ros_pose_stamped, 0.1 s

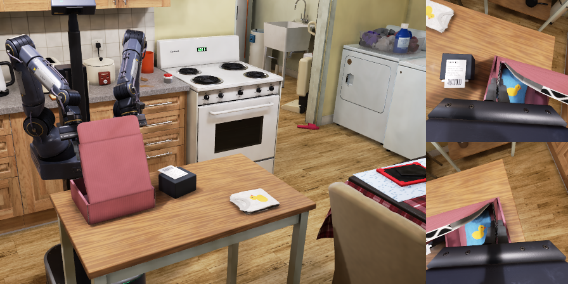R 465 -134 224, 48 0 -88, -14 -99 -7, 3. L 460 93 225, 48 3 -88, 18 -98 7, 3. Base. Camera 2041 -494 943, -79 47 -38, 50 87 3
right_pose: {position: {x: 0.4646, y: -0.1336, z: 0.2241}, orientation: {x: -0.965, y: 0.077, z: -0.248, w: 0.018}}
right_gripper: {position: 0.0026}
left_pose: {position: {x: 0.4603, y: 0.0925, z: 0.2248}, orientation: {x: 0.964, y: 0.095, z: 0.248, w: 0.011}}
left_gripper: {position: 0.0026}
base: {forward: 0.0000, left: 0.0000, turn_left: 0.000}

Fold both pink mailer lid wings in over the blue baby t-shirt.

right_pose: {position: {x: 0.4572, y: -0.1342, z: 0.2167}, orientation: {x: -0.960, y: 0.079, z: -0.269, w: 0.019}}
right_gripper: {position: 0.0046}
left_pose: {position: {x: 0.4531, y: 0.0928, z: 0.2174}, orientation: {x: 0.957, y: 0.098, z: 0.272, w: 0.013}}
left_gripper: {position: 0.0046}
